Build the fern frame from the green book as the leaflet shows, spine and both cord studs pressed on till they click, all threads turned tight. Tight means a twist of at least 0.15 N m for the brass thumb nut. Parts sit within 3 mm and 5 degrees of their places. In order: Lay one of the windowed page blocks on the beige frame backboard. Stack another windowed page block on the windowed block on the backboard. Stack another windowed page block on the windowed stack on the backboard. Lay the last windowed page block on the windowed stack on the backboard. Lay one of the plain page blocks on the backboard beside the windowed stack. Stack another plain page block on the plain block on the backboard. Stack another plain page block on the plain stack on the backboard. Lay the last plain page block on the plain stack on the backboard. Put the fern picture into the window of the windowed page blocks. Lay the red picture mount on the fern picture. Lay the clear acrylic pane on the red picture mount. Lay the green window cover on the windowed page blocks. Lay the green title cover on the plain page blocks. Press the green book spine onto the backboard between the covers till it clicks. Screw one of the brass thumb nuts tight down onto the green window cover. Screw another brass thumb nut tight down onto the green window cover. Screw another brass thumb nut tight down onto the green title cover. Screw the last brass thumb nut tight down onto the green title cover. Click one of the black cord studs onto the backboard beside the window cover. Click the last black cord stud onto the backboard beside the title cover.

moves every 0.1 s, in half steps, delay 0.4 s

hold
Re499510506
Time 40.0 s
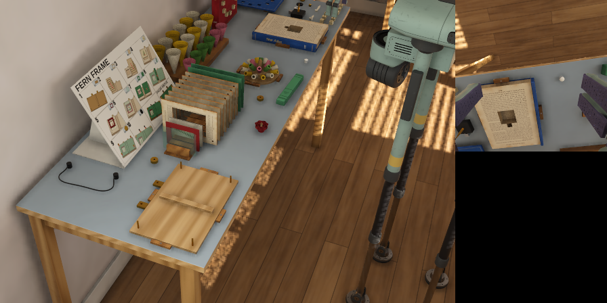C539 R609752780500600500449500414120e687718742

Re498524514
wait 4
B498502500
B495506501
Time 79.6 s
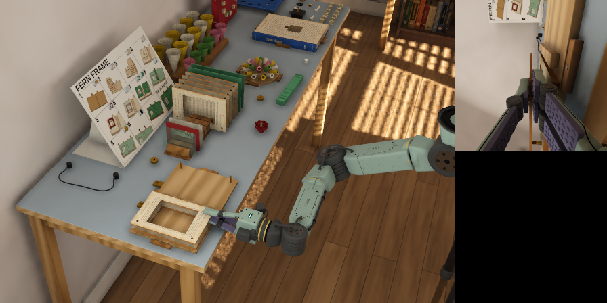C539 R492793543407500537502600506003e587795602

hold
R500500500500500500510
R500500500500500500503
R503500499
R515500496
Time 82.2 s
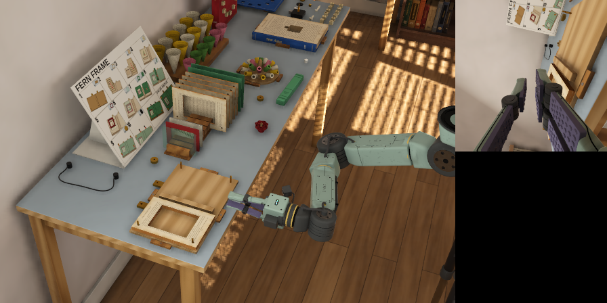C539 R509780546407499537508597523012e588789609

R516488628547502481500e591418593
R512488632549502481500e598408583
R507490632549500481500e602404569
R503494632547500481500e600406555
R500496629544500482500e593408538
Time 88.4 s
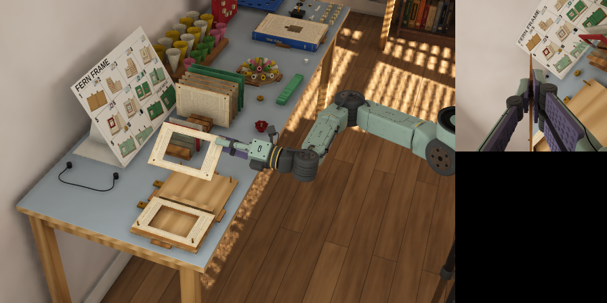C539 R499759574407500538519586548003e597767631

R487556436473498509500e485544439
R491542458483498507500
R494536475491498505500
R495536487495500502500
R499536493
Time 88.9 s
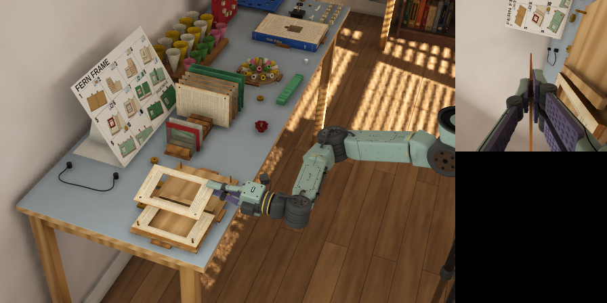C539 R493779548407500538506599515003e585787606

R500534500
R502520501
R499506502
R500500500
hold
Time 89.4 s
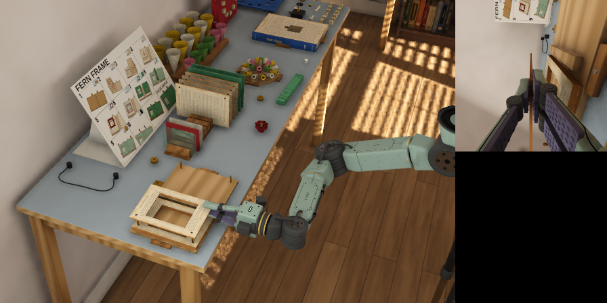C539 R492789543407500537503600508003e586793602

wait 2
R500502500
R500506500
R500508500
R500508500
R500506500
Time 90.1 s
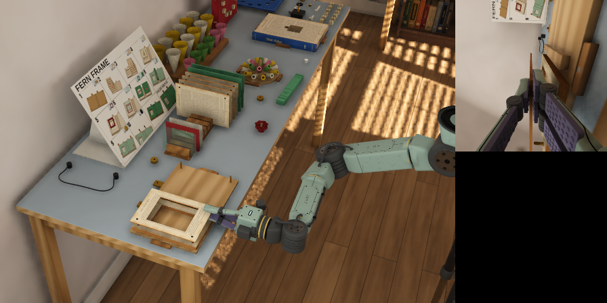C539 R492791543407500538503600508003e586793602

R501504498504500497500
R501500498509500495500
R501496498511500496500
R498496499511500496500
R498498499508500497500
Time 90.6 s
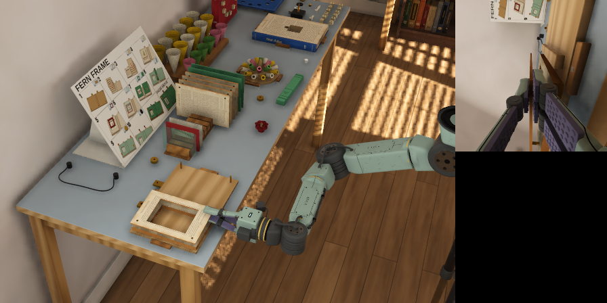C539 R492792543407500538504599509003e586794602

hold
hold
R502500501500500500510
R502500501500500500503
R503500499
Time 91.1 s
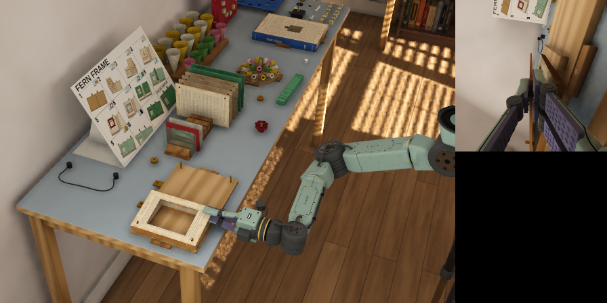C539 R492792543407500538507598517003e585792602

R513500495
R528500489
R536500486e500502500
R538496485500500500504e498498499
R538488485
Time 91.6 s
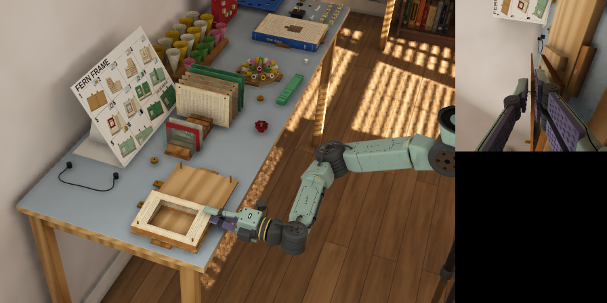C539 R493792542407500538507598517008e586792602

R538478490
R535462497
R530446501
R522448504
R516462503
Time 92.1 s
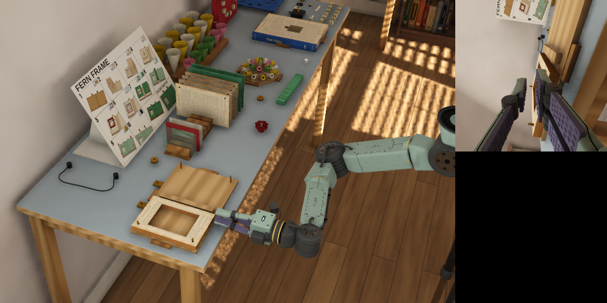C539 R502790539407500537507598517012e586793603

R508480502
hold
hold
R504498520506498496500
R510496545513496491500
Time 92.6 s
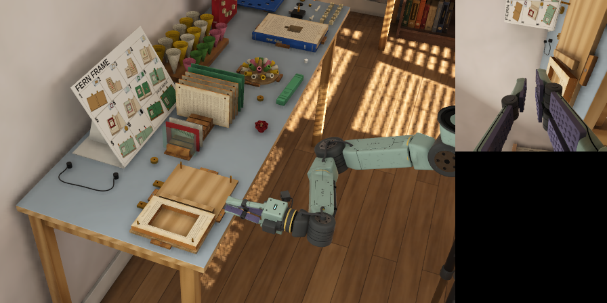C539 R508779540407501537507598517012e585790604

R516492577522494482500e537468584
R520492596529490476500e553452606
R523490613535490473500
R524492620536490471500
R522492624537490469500
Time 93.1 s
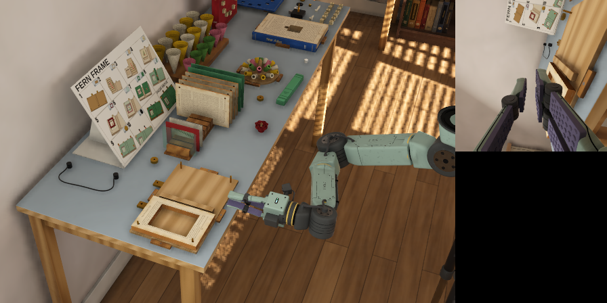C539 R510779545407502536511597523012e587789609

R519496627537488469500e612420603
R514500627537488469500
R512506628537488469500
R507510623536490471500
R502514625535490473500
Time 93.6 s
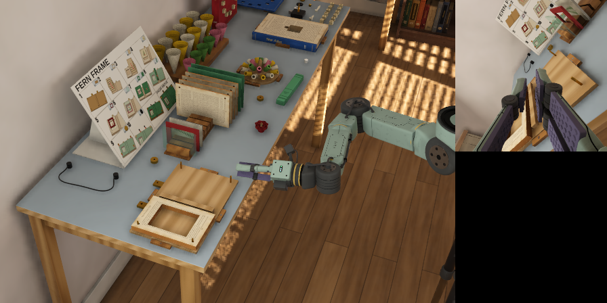C539 R516777578406518529532576556012e613770642

R497518625534490472500e584412523
R495522629534490472500e571406510
R496520627535488473500e555414500
R497522621534490472500e538424494
R495518615532490475500e521426488
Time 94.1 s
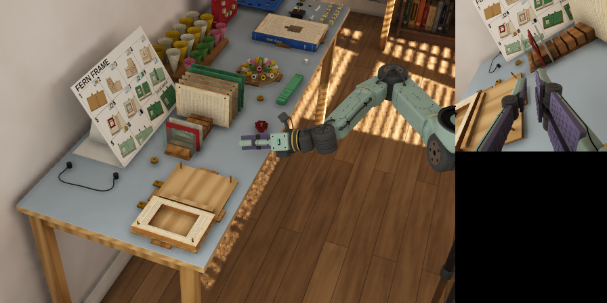C539 R518779608409531528540547578012e635753654

R495518602528492478500
R491516578521494484500
R484516557514496489500
R474520536508498493500
R465522526
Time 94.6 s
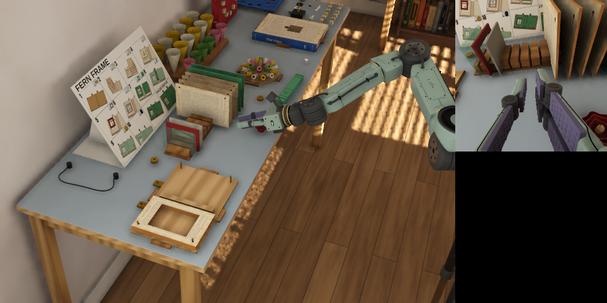C539 R517785643416544531539509592012e648729653

R461522517501500498500
R461524517
R464522516
R470518512
R481510507
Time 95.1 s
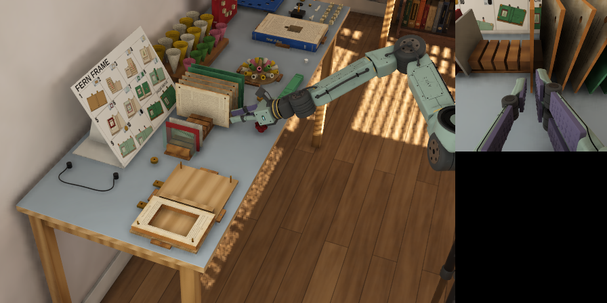C539 R509790653418547533537500593012e642728652

hold
hold
hold
hold
R500500500500500500488
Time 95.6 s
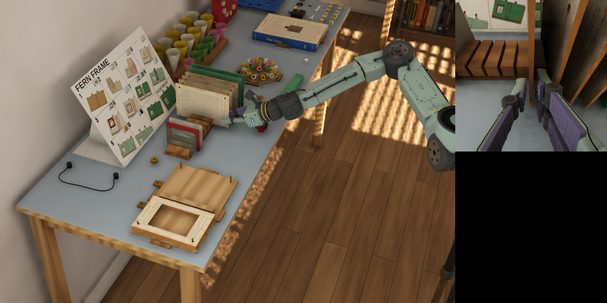C539 R503794655418547533537500593012e636732651

hold
hold
hold
hold
hold
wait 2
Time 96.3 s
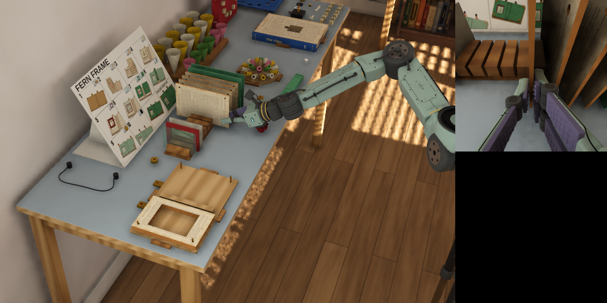C539 R503794655418547533537500593004e636732651

R500496500
R503476499
R505452498
R517426493e527450491
R530408488e547464498
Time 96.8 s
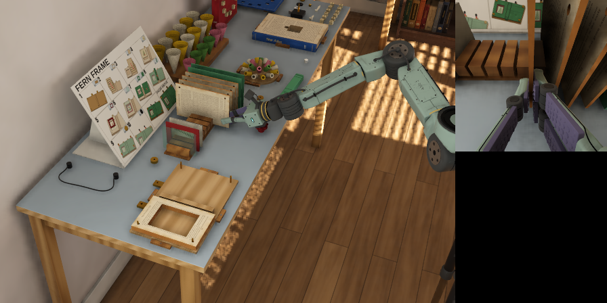C539 R503794655418547533537500593003e636731651

R547406481e567484508
R557416479e572502512
R549436481e560516513
R535454488e542516509
R517476493e522514506
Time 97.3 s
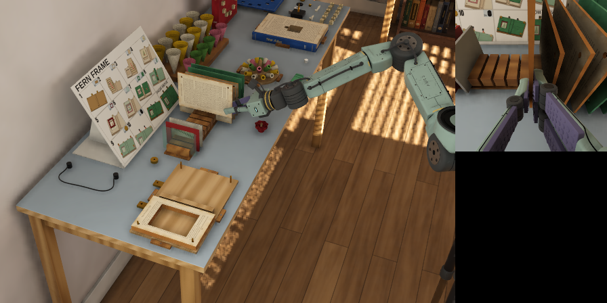C539 R506780654418547533537500593003e641723650

R505494498e507508503
R500500500
hold
R499500497499500502500
R496502485494500504500
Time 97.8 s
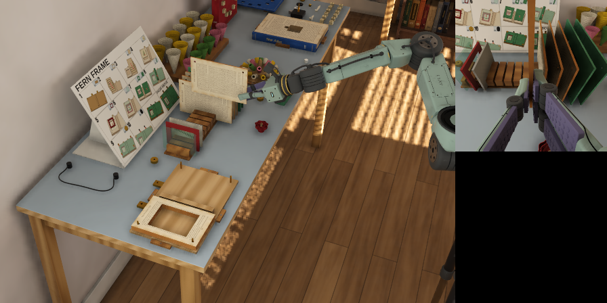C539 R517765649418547533537500593003e654725652

R493502468483500507500
R489504444472500511500
R486508424464500516500
R482510413458500518500
R482510409454498518500
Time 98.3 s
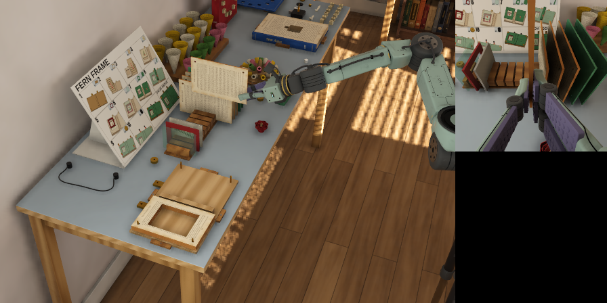C539 R517765648418547531537504593003e654727653

R482508405453498519500
R482510405450500520500
R481510406452500521500
R482512405450500520500
R482514405453500519500
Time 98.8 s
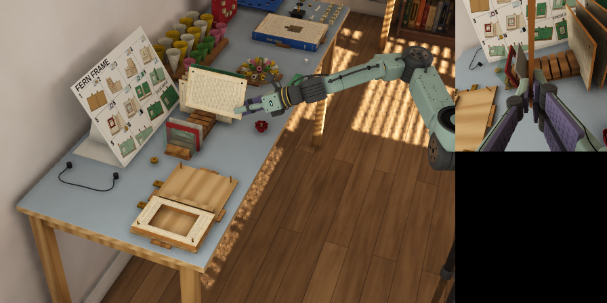C539 R513767629412544517535537586003e650740655

R482520405453498519500
R484524405453498519500
R484526405453500519500
R482530405453500519500
R481536406453500519500
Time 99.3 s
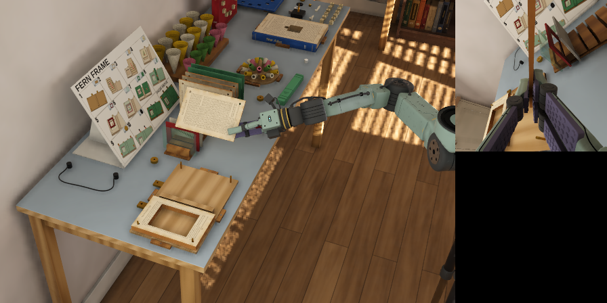C539 R508770604405531501525575561003e640769653

R483536412455500520500
R485534420458500518500
R489530435467500513500
R492526452475500510500
R495528473486500506500
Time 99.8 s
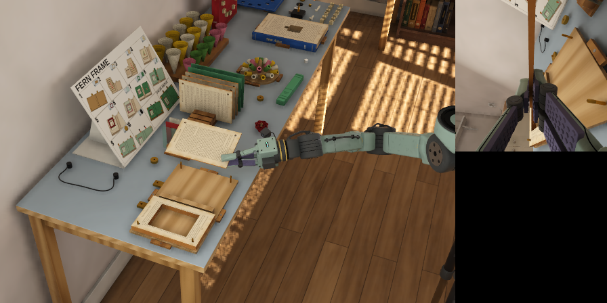C539 R502778578401510490508598519003e630811630

R497532483493500505500
R499534493
R499532497
R500520500
hold
